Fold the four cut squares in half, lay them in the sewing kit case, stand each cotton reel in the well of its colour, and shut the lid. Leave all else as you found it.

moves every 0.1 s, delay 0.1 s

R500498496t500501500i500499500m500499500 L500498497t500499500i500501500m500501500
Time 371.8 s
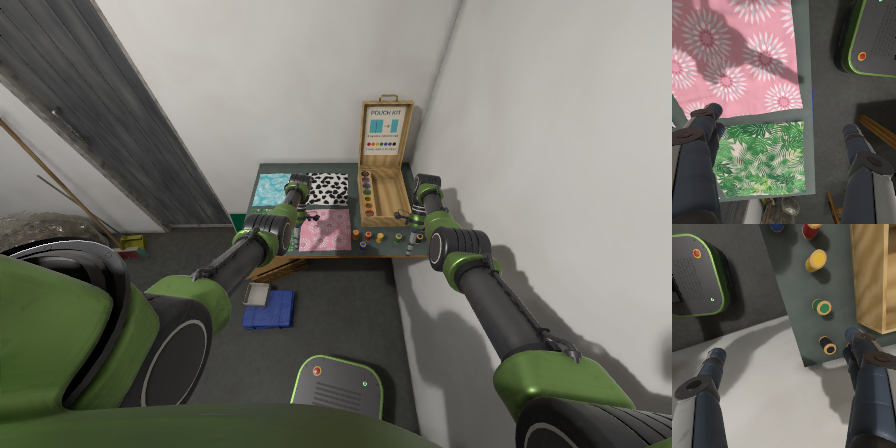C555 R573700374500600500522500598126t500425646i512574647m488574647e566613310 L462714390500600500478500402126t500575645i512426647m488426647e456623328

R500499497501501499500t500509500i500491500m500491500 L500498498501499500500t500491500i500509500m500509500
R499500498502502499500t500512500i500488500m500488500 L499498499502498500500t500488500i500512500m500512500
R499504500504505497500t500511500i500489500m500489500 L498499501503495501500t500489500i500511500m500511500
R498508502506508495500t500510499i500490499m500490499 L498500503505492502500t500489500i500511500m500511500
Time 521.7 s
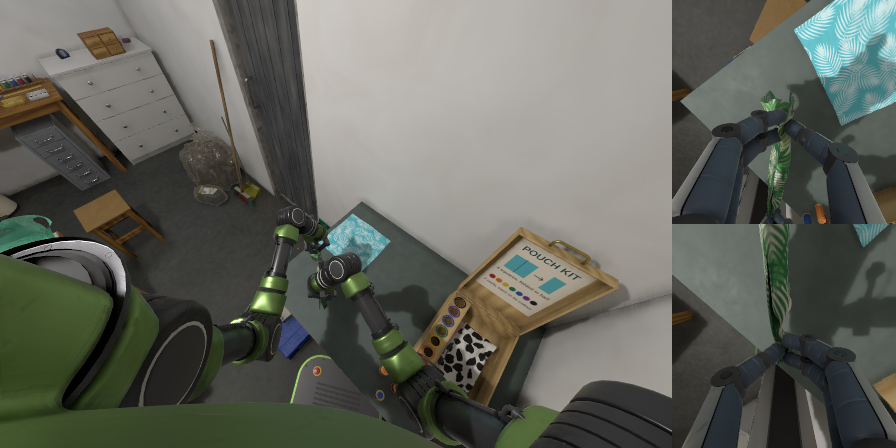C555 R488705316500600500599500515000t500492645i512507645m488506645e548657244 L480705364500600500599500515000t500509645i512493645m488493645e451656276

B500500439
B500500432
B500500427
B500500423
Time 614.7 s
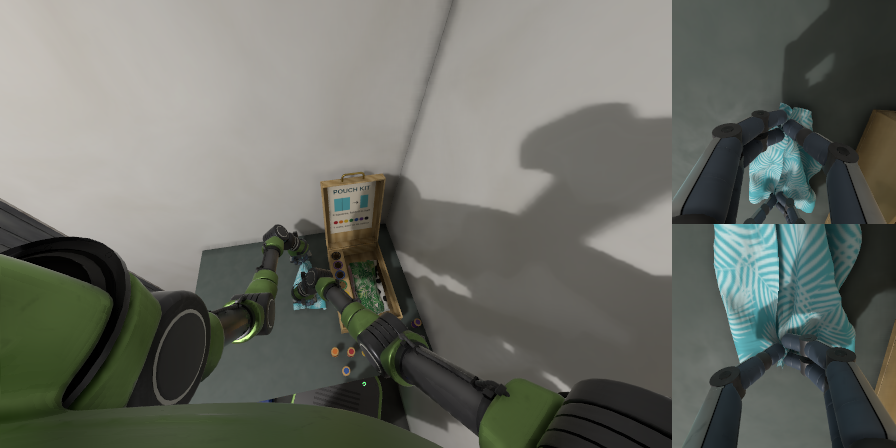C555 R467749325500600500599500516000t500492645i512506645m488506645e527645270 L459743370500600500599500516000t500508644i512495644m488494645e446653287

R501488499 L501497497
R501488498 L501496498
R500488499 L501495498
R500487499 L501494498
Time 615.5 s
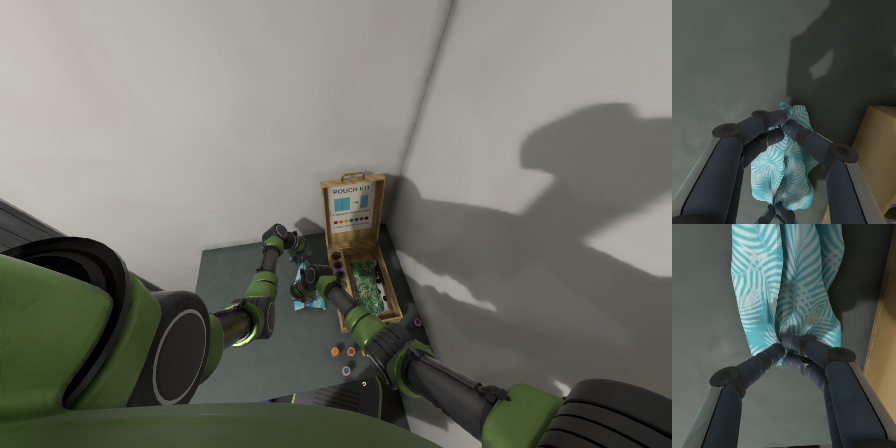C555 R467742325500600500599500516000t500492645i512506645m488506645e531649265 L459740369500600500599500516000t500508644i512495644m488494645e446653285

R501488499 L501490497
R501488499 L501489497
R500490499 L501490498
R500492499 L501492498
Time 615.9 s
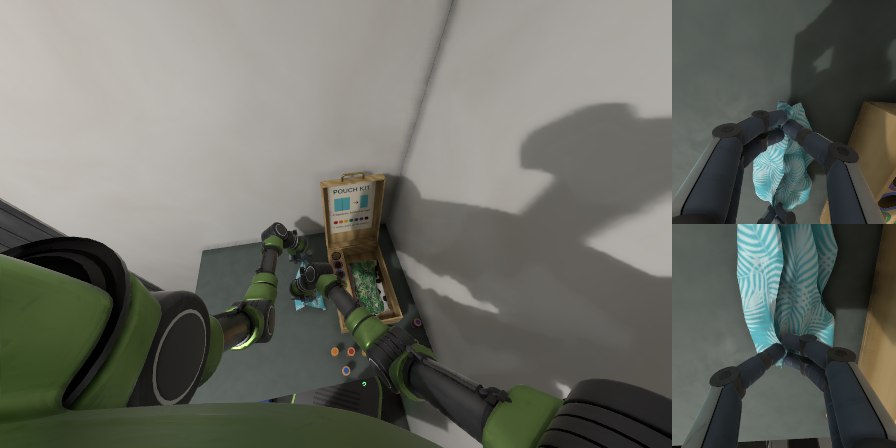C555 R467738325500600500599500516000t500492645i512506645m488506645e532650263 L460737368500600500599500516000t500508644i512495644m488494645e446654284

L501494499
R501497499
hold
hold
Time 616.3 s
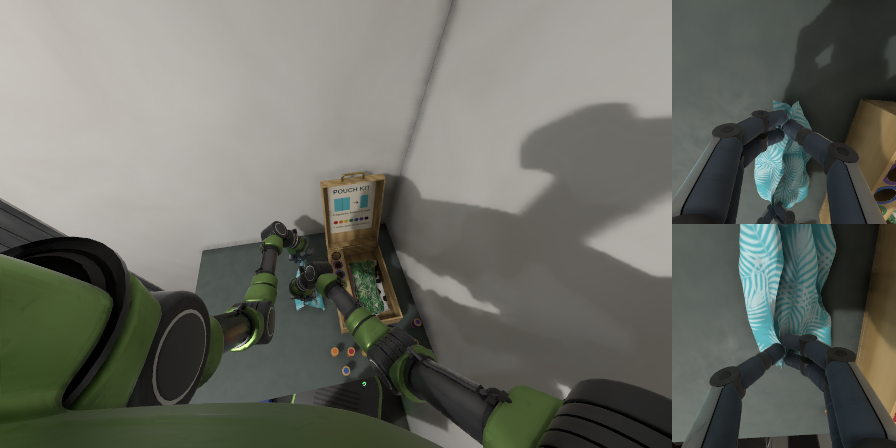C555 R467736325500600500599500516000t500492645i512506645m488506645e533650262 L460735368500600500599500516000t500508644i512495644m488494645e446654283

hold
R501497499 L501498499
R501495498 L501496498
R501491498 L501492498
R501487497 L501487498
R501483497 L501483498
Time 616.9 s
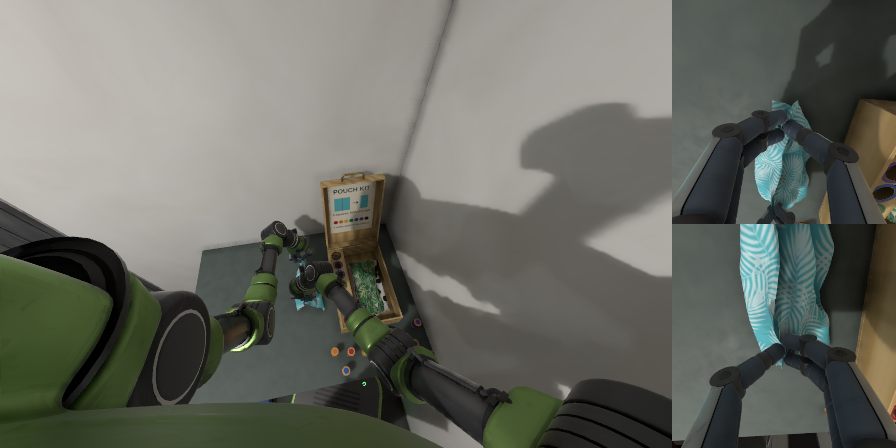C555 R467735325500600500599500516000t500492645i512506645m488506645e533650262 L460735368500600500599500516000t500508644i512495644m488494645e447654282

R501480497 L502481497
R502478496 L503480496
R503478495 L503479496
R504479493 L504479495
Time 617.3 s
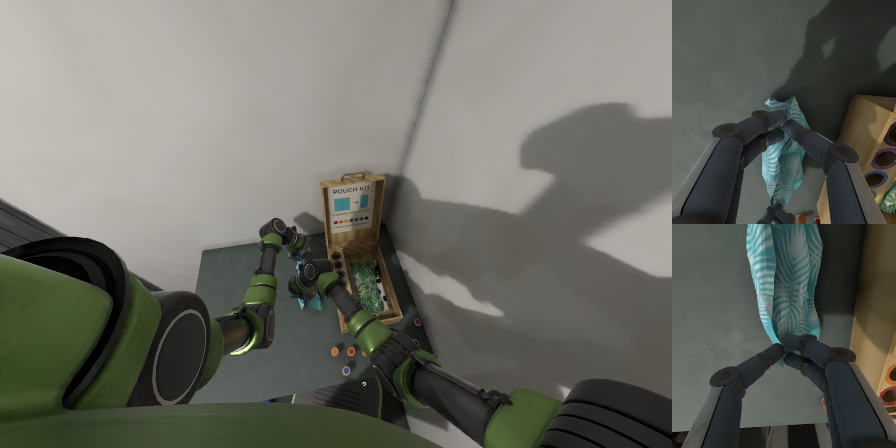C555 R467729324500600500599500516000t500492645i512506645m488506645e535652259 L460729368500600500599500516000t500508644i512495644m488494645e447655280

R504479493 L505479494
R506480492 L507480493
R508480491 L508480493
R510481491 L510482492
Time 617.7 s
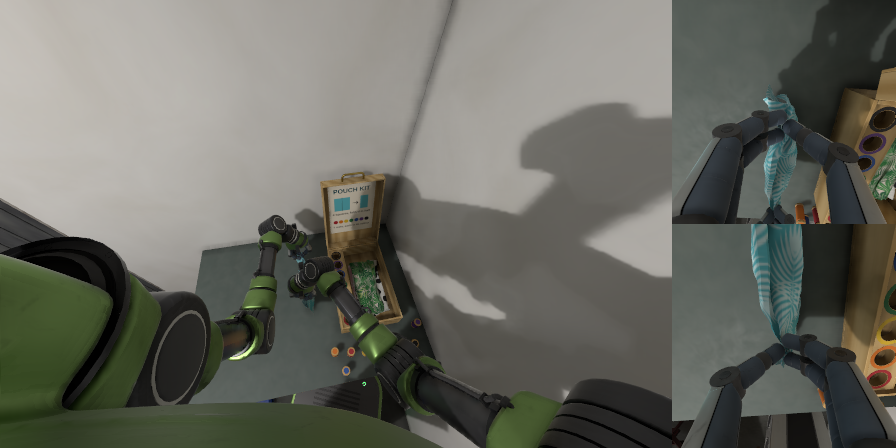C555 R469722322500600500599500516000t500492645i512506645m488506645e537653256 L461722366500600500599500516000t500508644i512495644m488494645e447656278

R512483489 L511483491
R514485489 L513485490
R515487489 L514486490
R516489488 L516488489
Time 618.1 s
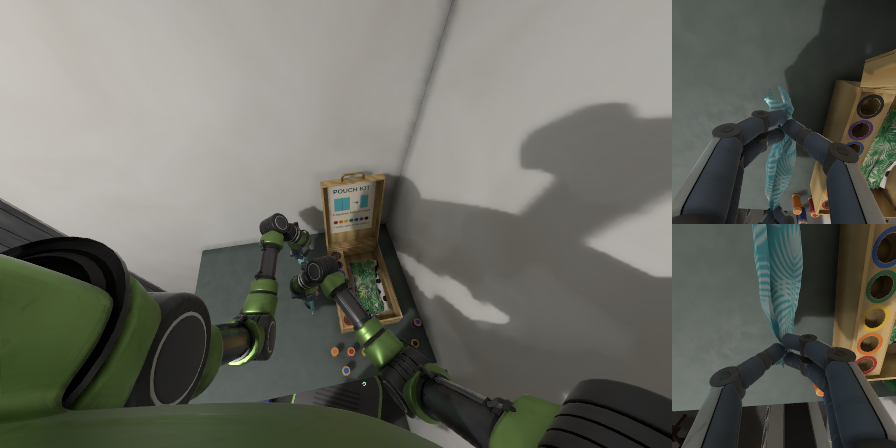C555 R471717320500600500599500516000t500492645i512506645m488506645e540655252 L464717364500600500599500516000t500508644i512495644m488494645e448656275

R517490488 L517490489
R518492488 L518492489
R519493489 L519493490
R520495490 L519494490
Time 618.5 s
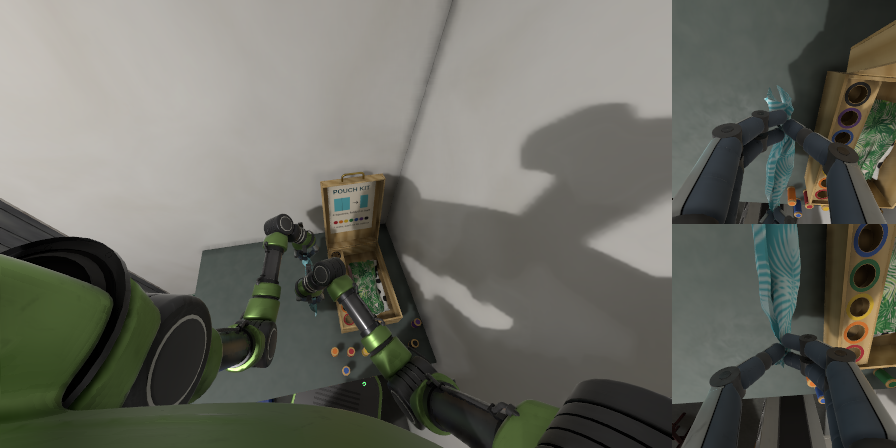C555 R477713316500600500599500516000t500492645i512506645m488506645e544656248 L470713361500600500599500516000t500508644i512495644m488494645e448657271

R520496491 L520495491
R521497493 L521497493
R521499494 L522498495
R520501496 L520500496
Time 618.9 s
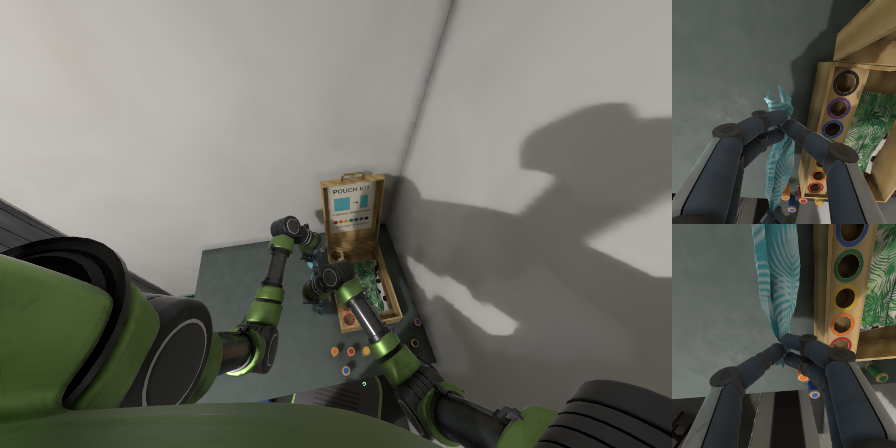C555 R484712313500600500599500516000t500492645i512506645m488506645e548657243 L476712358500600500599501516000t500508644i512495644m488494645e449657269

R518502497 L518502498
R514502499 L514502499
R509501499 L509501499
R505501499 L505500499
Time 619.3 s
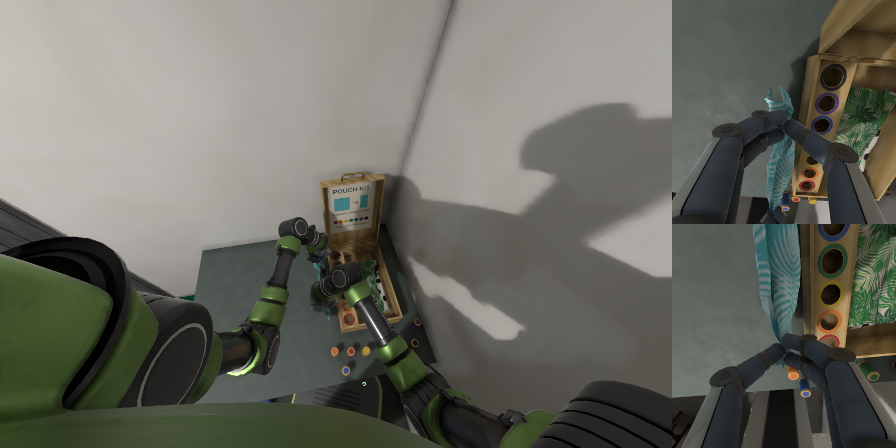C555 R490712313500600500599500516000t500492645i512506645m488506645e550658240 L482712357500600500599501516000t500508644i512495644m488494645e450657270

hold
hold
hold
hold
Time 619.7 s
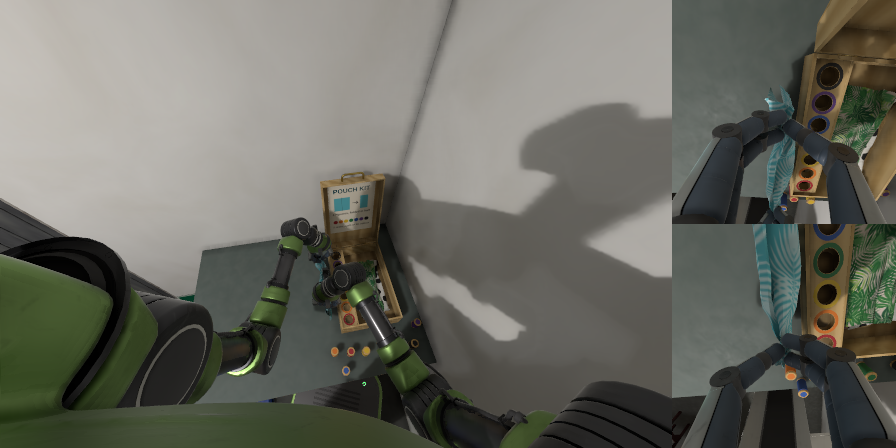C555 R491713312500600500599500516000t500492645i512506645m488506645e551658240 L483713357500600500599500516000t500508644i512495644m488494645e450657270

R503500500 L503500500
R505501500 L506501500
R511502501 L511502502
R515503501 L515503502
R519504502 L519504503
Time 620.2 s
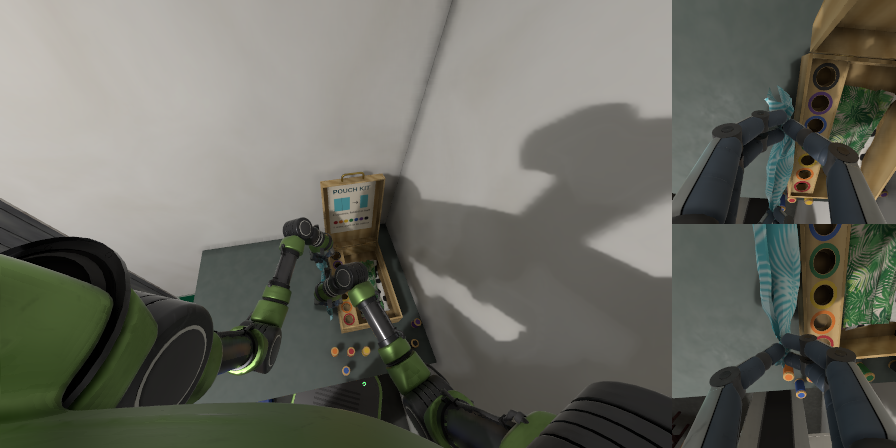C555 R493713313500600500599500516000t500492645i512506645m488506645e551658240 L486713358500600500599500516000t500508644i512495644m488494645e451657270

R521504503 L521504503
R522504503 L522504503
R522504503 L522504503
R522504503 L522504503
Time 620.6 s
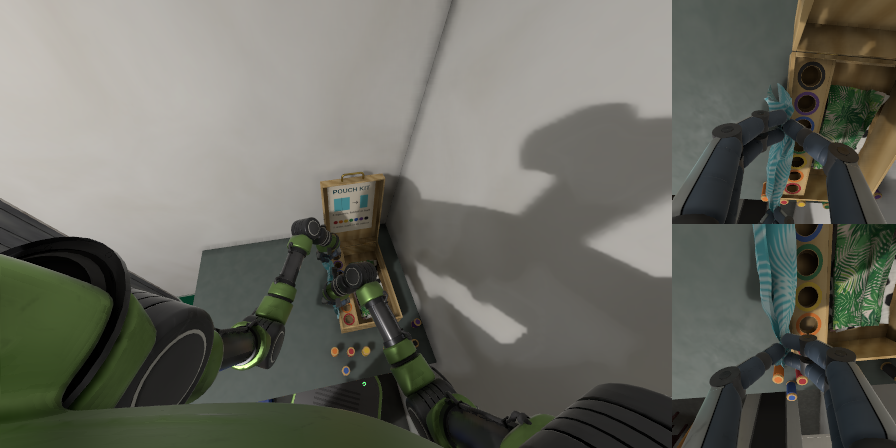C555 R499715314500600500599500516000t500492645i512506645m488506645e552658238 L491715359499600499599501516000t500508644i512495644m488494645e452657273

R522504503 L522504502
R522504502 L522504502
R522505502 L522504502
R522506503 L521505502
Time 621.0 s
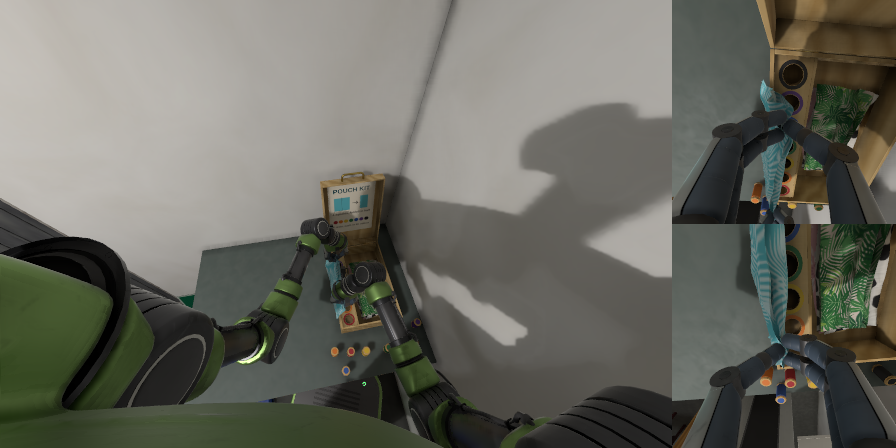C555 R506716315500600500599500516000t500492645i512506645m488506645e553658237 L499716360499600499599501516000t500508644i512495644m488494645e454656276

R521507503 L521506502
R521508502 L521507503
R520509502 L520509503
R519510502500500499500 L519510502
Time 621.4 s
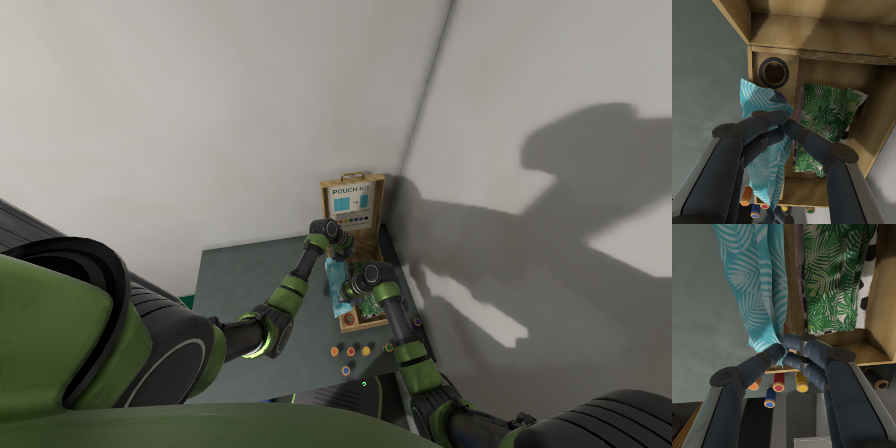C555 R514719316499600500599500516000t500492645i512506645m488506645e554658236 L507719362499600500599501516000t500508644i512495644m488494645e457655279

R519511502 L519511502501500499500
R518512502 L518512502
R518513502500500499500 L517513502
R517514502 L517513502500500499500
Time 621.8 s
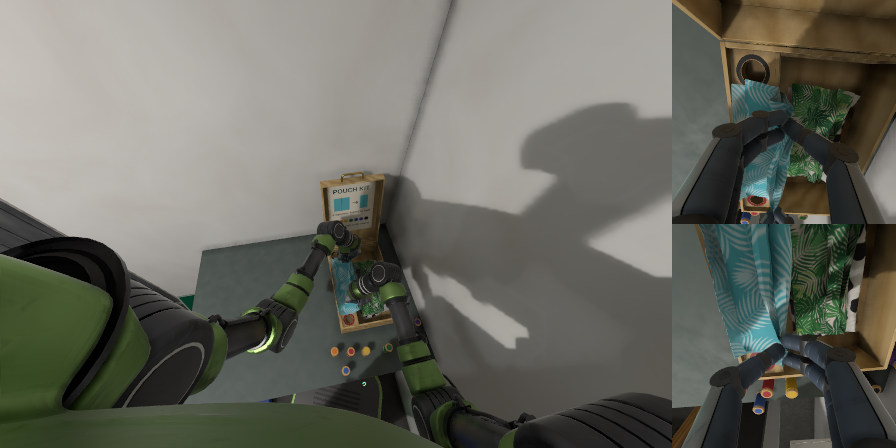C555 R520723317500600500599500516000t500492645i512506645m488506645e554658236 L513723363500600500599500516000t500508644i512495644m488494645e459654282

R516515502501500498500 L517514502500500498500
R516515502 L516515502
R516515502501500498500 L516515502501500498500
R516515502501500498500 L516515501501500498500
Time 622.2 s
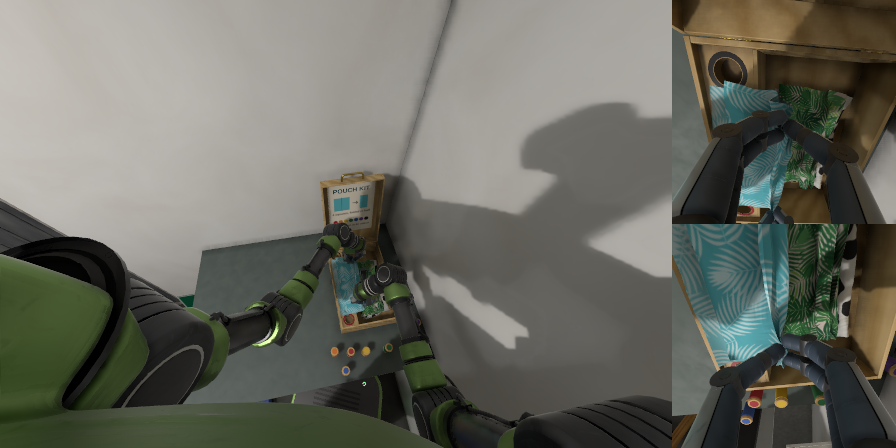C555 R526728318502600500599498516000t500492645i512506645m488506645e554658236 L518728364502600500599498516000t500508644i512495644m488494645e462652285

R516515502501500497500 L515515501501500498500
R515515502 L515514502501500497500
R515515502500500497500 L515515501
R515515501500500497500 L516514502501500497500
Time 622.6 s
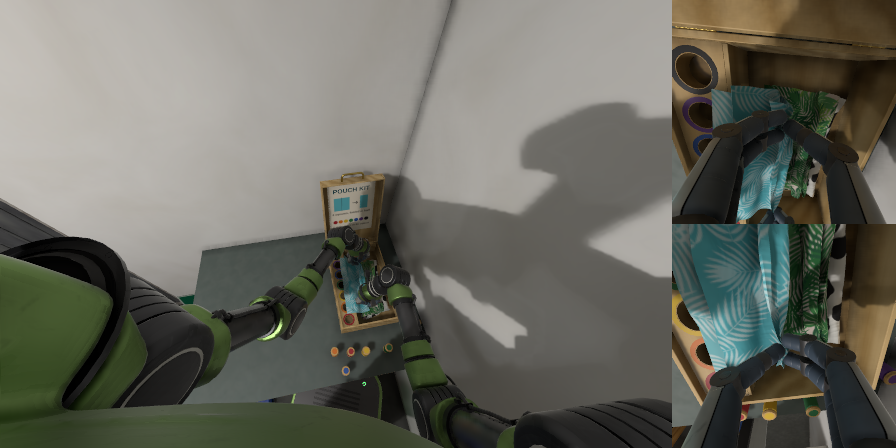C555 R531732319504600501599496516000t500492645i512506645m488506645e554658237 L523733364503600501599496516000t500508644i512495644m488494645e465651288

R516515501 L516514501500500497500
R516514501501500497500 L516514502501500497500
R517513502501500496500 L516513502501500496500
R517512502501500495500 L517512502501500495500
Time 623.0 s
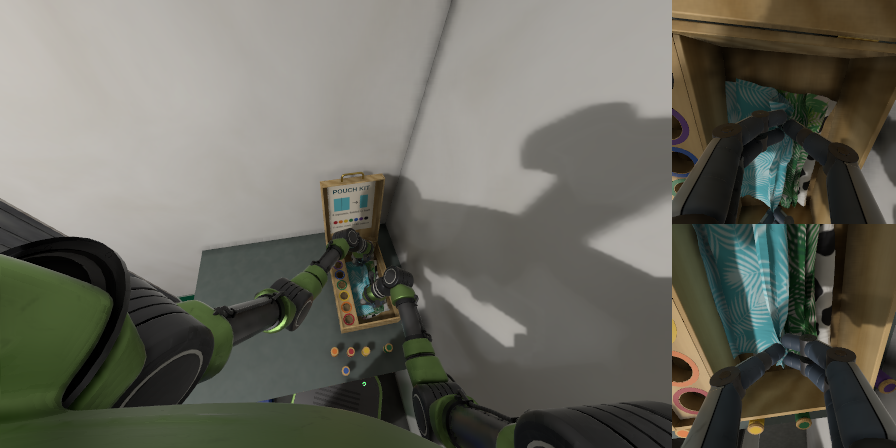C555 R537738320507600501598493516000t500492645i512506645m488506645e555658239 L529738365507600501598493516000t500508644i512495644m488494645e468648293

R518511502501500494500 L518511502501500494500
R517509503501500493500 L517508502501500493500
R516507502501500493500 L515506502501500493500
R512504502501500494500 L511504501501500494500
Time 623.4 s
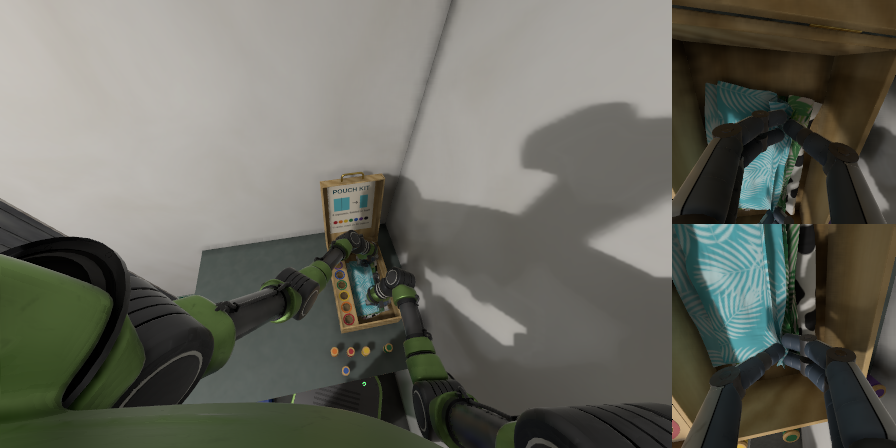C555 R543742321514599502598486516000t500492645i512506645m488506645e555658240 L535742366514599502598486516000t500508644i512495644m488494645e472644298

R508502500501500496500 L508502501501500496500
hold
hold
R500500499
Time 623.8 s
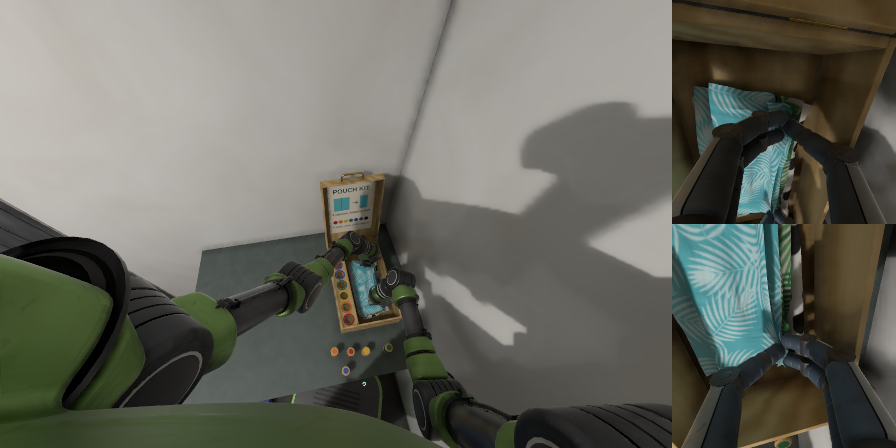C555 R545743321518598503597482516000t500492645i512506645m488506645e555658240 L538743367518598503597482516000t500508644i512495644m488494645e474642301

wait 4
R499499500 L499499498
hold
hold
L499498499
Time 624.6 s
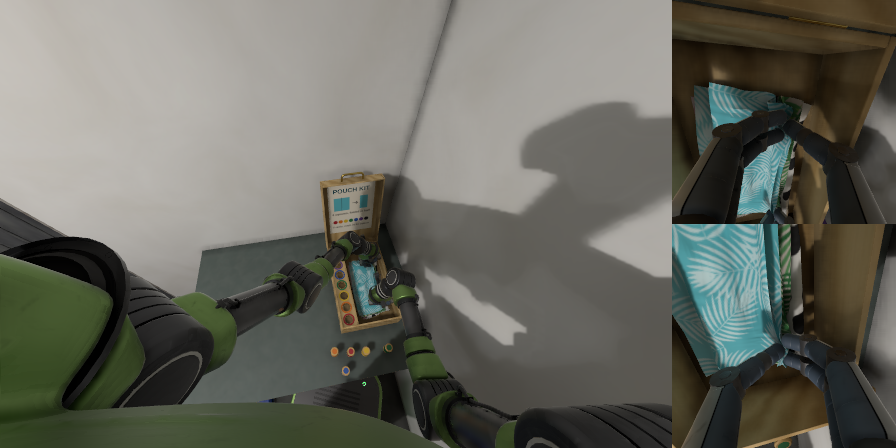C555 R545743322518598503597481516000t500492645i512506645m488506645e555658240 L538743367518598503597482516000t500508644i512495644m488494645e474642301

hold
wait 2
Rt500488501i500512502m500513502 Lt500512501i500487502m500487502
Rt500486501i500514502m500515502 Lt500514501i500484502m500485502
Rt500489501i500512502m500512502 Lt500511501i500488502m500488502
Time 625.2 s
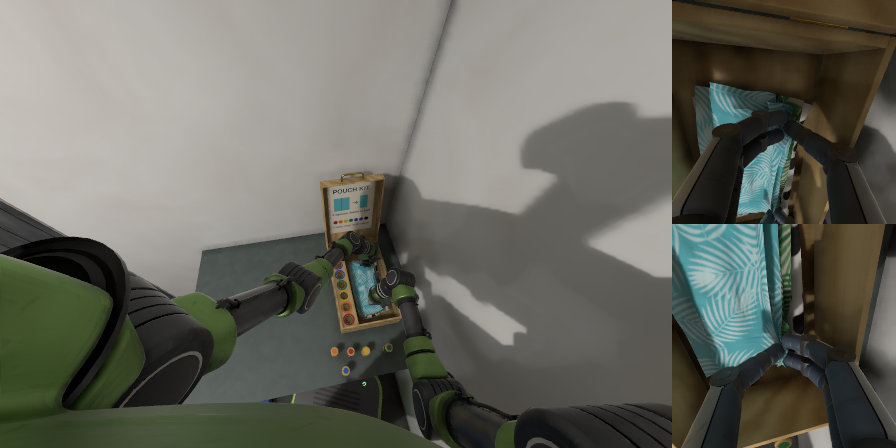C555 R545743322518598503597481516000t500490645i512508645m488508645e555658241 L538743367518598503597482516000t500510645i512493645m488492645e474642301

Rt500497500i500504500m500503500 Lt500503500i500496501m500496501
Rt500501500i500499500m500499500 Lt500499500i500501500m500501500
Lt500498500
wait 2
R499499499500500499500 L499498499500500499500
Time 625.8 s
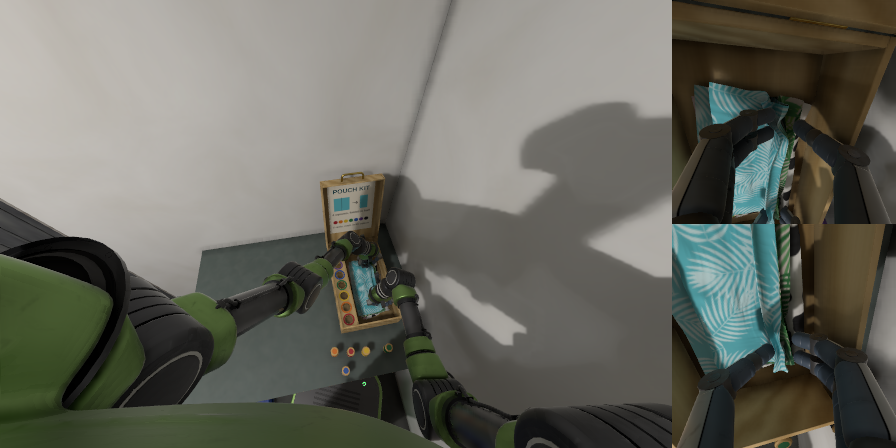C555 R545743322518598503597481516019t500481645i512517647m488517647e555658241 L538743367518598503597482516019t500518645i512483646m488482647e474642301

R500497499 L500497499500500498500
R500494499501500497500 L500494499501500497500
R501490499501500496500 L501490499501500496500
R501486499501500496500 L501486499501500496500
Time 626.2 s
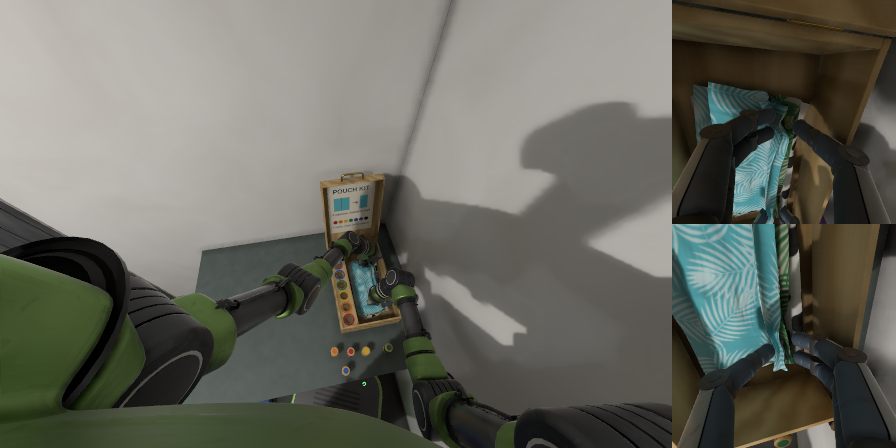C555 R545742322520598503597480516019t500481645i512517647m488517647e554658240 L538742367520598503597479516019t500518645i512483646m488482647e474642300

R501483499501500497500 L500482498
R500481499 L499480498
R499480499 L498479498
R498480499499500501500 L498479499500500501500
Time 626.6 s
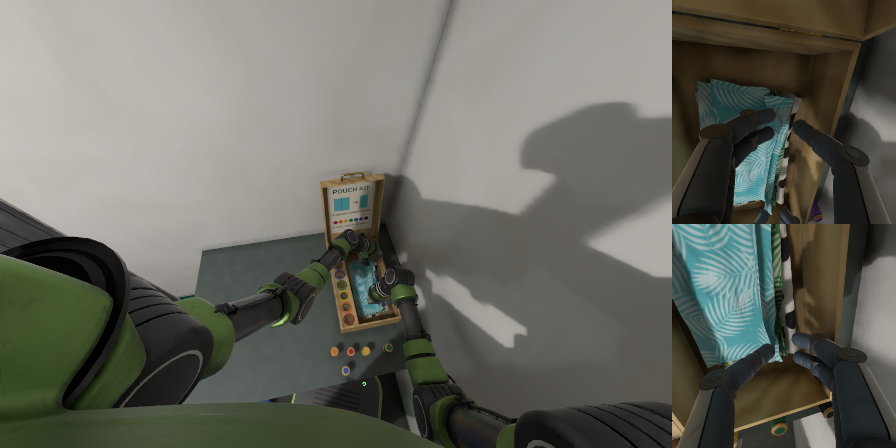C555 R546737322523597504596476516019t500481645i512517647m488517647e555658238 L538736367523597504596477516019t500518645i512483646m488482647e471646296

R497480499499500502500 L497480498500500502500
R496480499499500504500 L496480498499500504500
R495480498499500505500 L495481498499499506500
R494482498499500506500 L495482498499500506500
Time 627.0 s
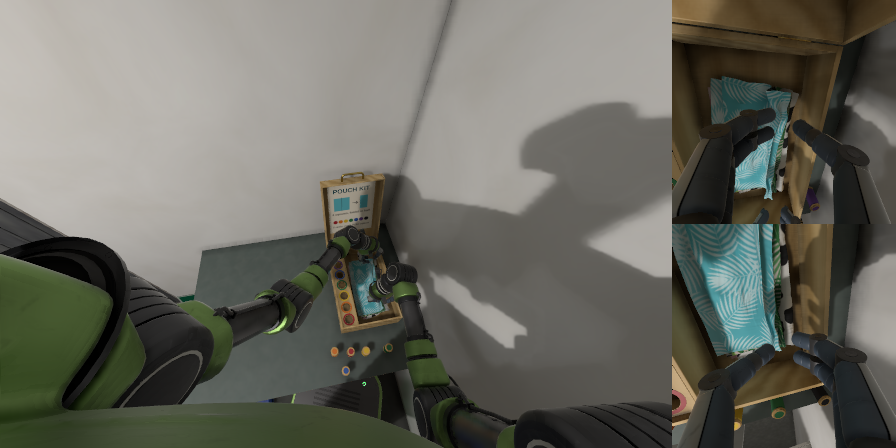C555 R545730322520598503597479516019t500481645i512517647m488517647e555658237 L537730367520598503597479516019t500518645i512483646m488482647e468648292

R495486499499500506500 L495485498499500506500
R496491499499500505500 L496490498499500505500
L497494499
hold
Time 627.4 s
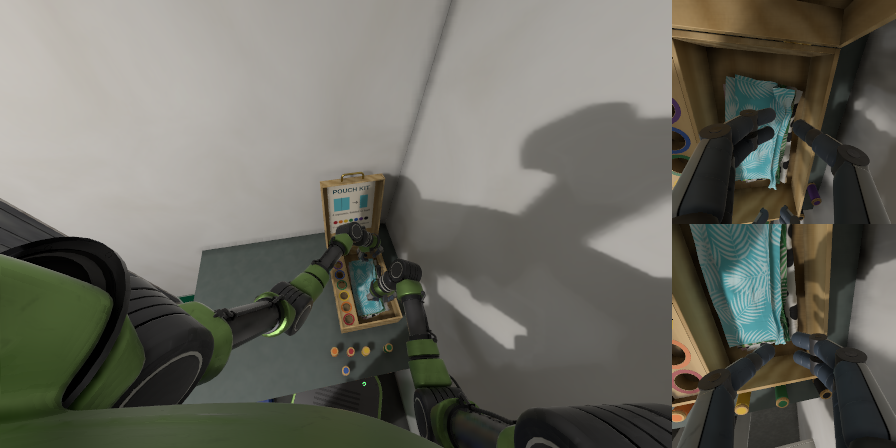C555 R543726321514599502598486516019t500481645i512517647m488517647e555658237 L536726366514599502598486516019t500518645i512483646m488482647e468649291

hold
hold
R500498497t500496500i500504500m500504500 L496496497t500504500i500496500m500496500
R500498493500500501500t500488500i500513500m500512500 L491492495500500501500t500513500i500487500m500488500
R501497487500500502500t500488500i500513500m500513500 L482485492500500503500t500521500i500480500m500480500
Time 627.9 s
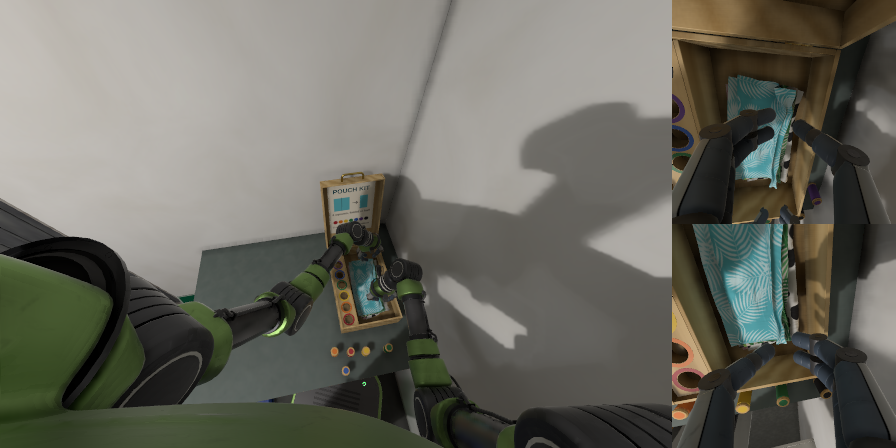C555 R543725321514599502598486516020t500481646i512517647m488518647e555658237 L535725366513599502598487516020t500519646i512482646m488482647e468649290

R501497481500500503500m500509500 L474479489499500504500t500525500i500475500m500475500
R502497475500500503500t500496500 L464474486499500505500t500524500i500475500m500475500
R503497471499500504500 L456473484499500505500
R503498469499500504500 L449477484499500505500
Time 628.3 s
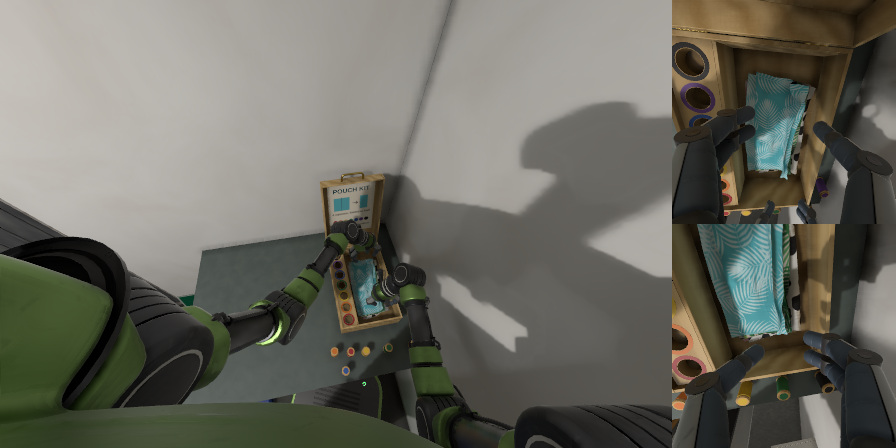C555 R544725316511599502598489516044t500469646i512530647m488530647e555658232 L528719363510600502598490516072t500545646i512457647m488457647e463652285

R503498468499500504500 L444484484499499505500
R503500468499500504500 L442489486499498504500
R503501468499500504500 L441493486499497504500
R503502468499500504500 L441494487499496503500
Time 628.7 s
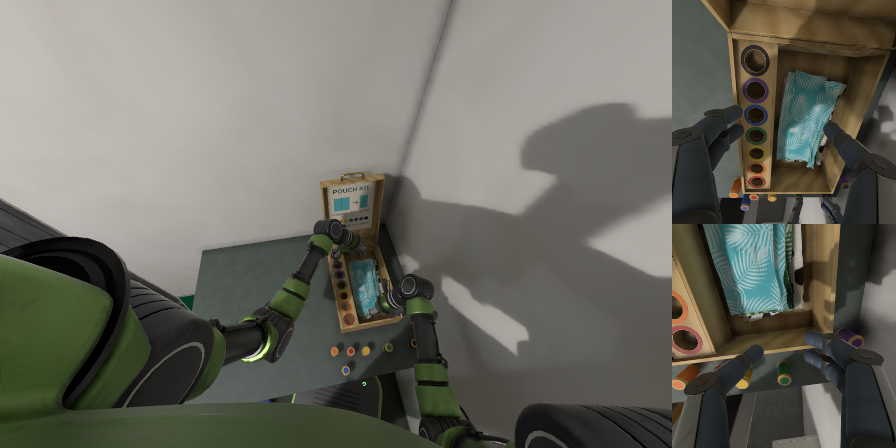C555 R545724308507600501598493516045t500469646i512530647m488530647e555658223 L513713359505600501598495517089t500553646i512448647m488448647e456656276

R504503468499500504500 L440496487499496503500
R504504469500500503500 L440496487499495503500
R504505469500500503500 L440497487500494502500
R503506469 L440498488500493502500
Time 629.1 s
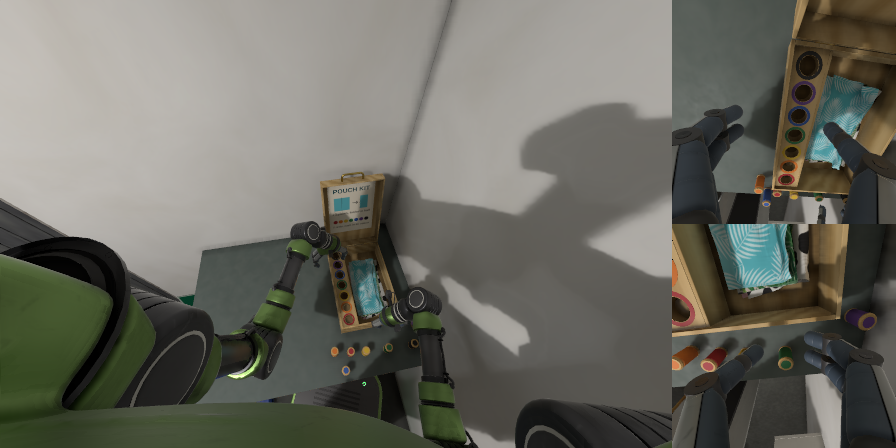C555 R546725296501600500599499516045t500469646i512530647m488530647e553657214 L490712355502600500598498522089t500553646i512447647m488448647e450658267

R503509469 L440499488500493502500
R503512471 L440499489500493501500
R503516474 L440500489500493501500
R502521480 L440500490500492501500
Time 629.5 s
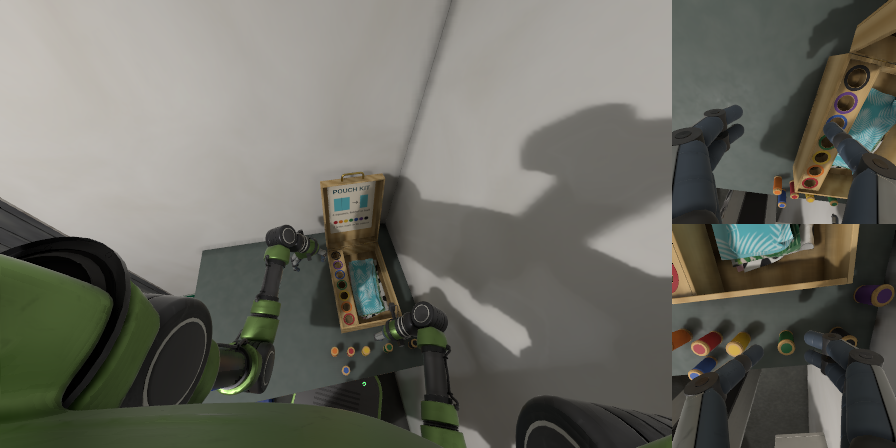C555 R547727287500600500599500516045t500469646i512530647m488530647e551654206 L473711352501600500596499529089t500553646i512447647m488448647e448658260

R501525486 L440500490500491501500
R501527492 L440500491500490501500
R501526496 L439501492499490501500
R501523498 L439502492499489501500
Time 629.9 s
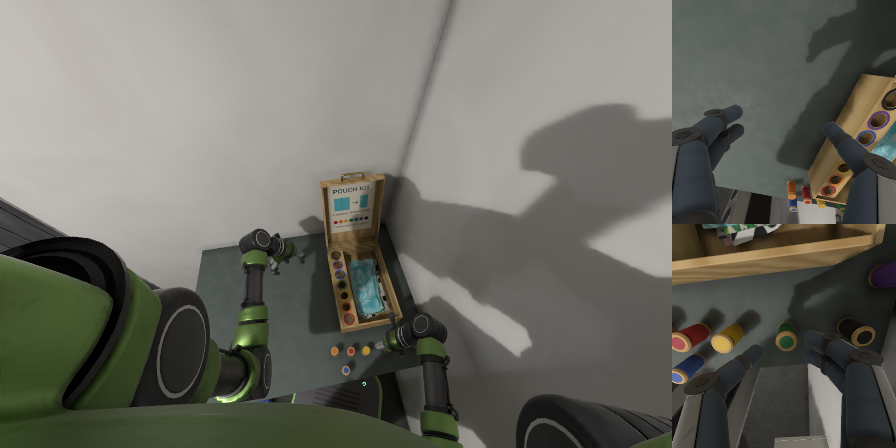C555 R548735281500600500599500516045t500469646i512530647m488530647e550654203 L453711349501600500593499538089t500553646i512447647m488448647e447658256

R500519499 L440503493500489501500
R500513499 L445503493500489501500
R500508499 L451502494500490501500
R500504499 L462501496500493501500
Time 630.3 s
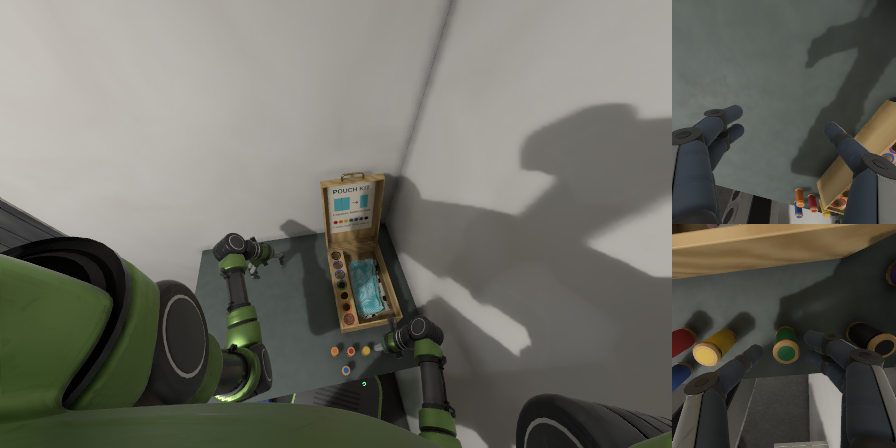C555 R548743281500600500599500517045t500469646i512530647m488530647e550654205 L431712346500600500586500550089t500553646i512447647m488448647e447658257

L474501497500495500500
L486500498
hold
hold
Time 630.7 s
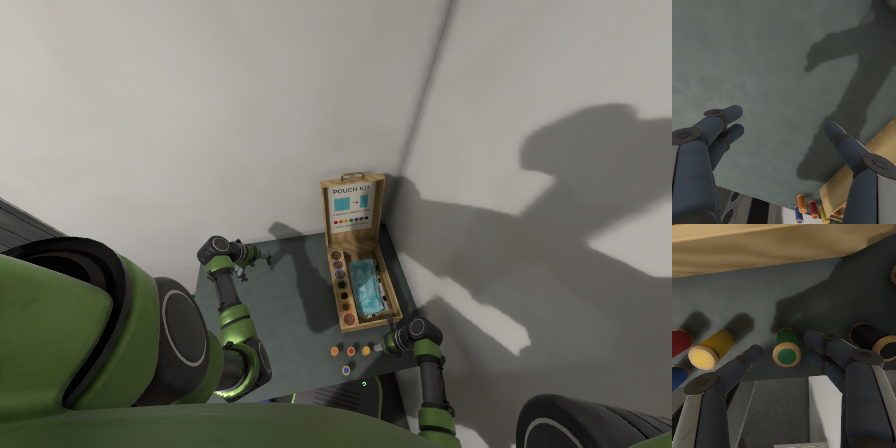C555 R548744281500600500599500516045t500469646i512530647m488530647e550654206 L421713346500600500583500556089t500553646i512447647m488448647e446658259

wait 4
L501500499
hold
hold
Rt500505500i500494500m500494500
hold
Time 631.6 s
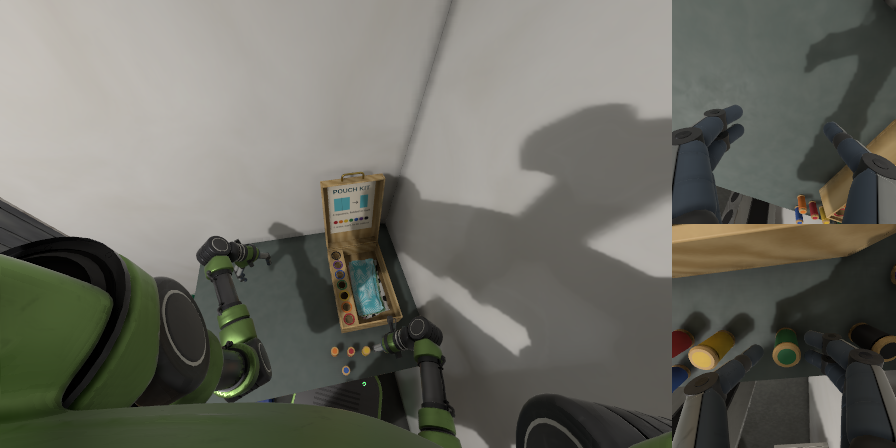C555 R548744281500600500599500516044t500469646i512530647m488530647e550654205 L420713345500600500583500556089t500553646i512447647m488448647e446658259

Rt500505500i500494500
Rt500505500i500494500m500494500
Rt500505500i500494500m500494500
Rt500505500i500494500m500494500
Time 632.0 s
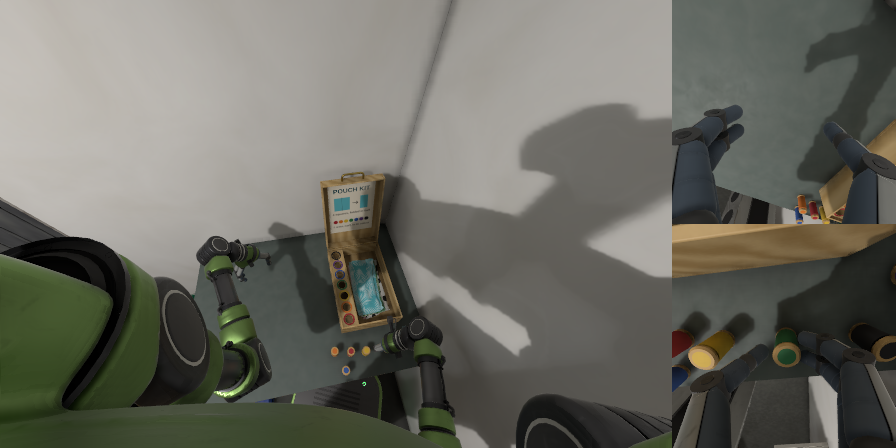C555 R548744281500600500599500516030t500475646i512523647m488523647e550654205 L420713345500600500583500556089t500553646i512447647m488448647e446658259

Rt500505500i500494500m500494500
Rt500505500i500494500m500494500
Rt500501499i500498499m500499499
Rt500505498i500496498m500496498
Rt500509496i500493497m500493497
